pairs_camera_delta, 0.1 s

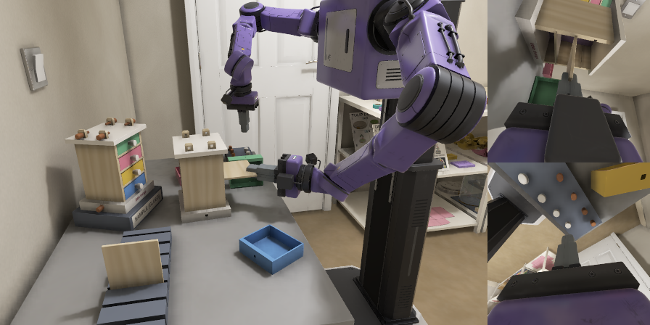R 4 -118 1161, 9 86 51, -94 -10 34, 0. L 20 22 870, -92 -11 36, -3 -93 -36, 4. Base. Camera 428, -3 -93 -36

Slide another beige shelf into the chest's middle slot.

R: grip=+1 | L: position x=-15 y=+2 z=-3 grip=-4
